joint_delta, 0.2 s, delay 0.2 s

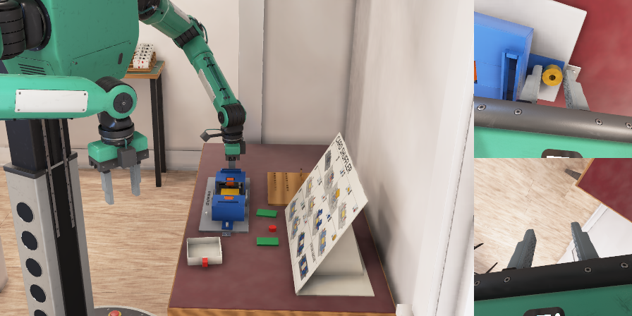R joints 89 68 -105 131 -101 78 -91, 416 -293 331, 0 1 -100, 41 91 1, 50. L joints -23 63 -25 109 43 -58 64, 276 448 31, 0 0 -100, -51 86 0, 31. Torso joints 869. Base. Camera 1129 -1153 902, -42 81 -41, 89 46 0

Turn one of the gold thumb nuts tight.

L468469554502488478670482 B500500500
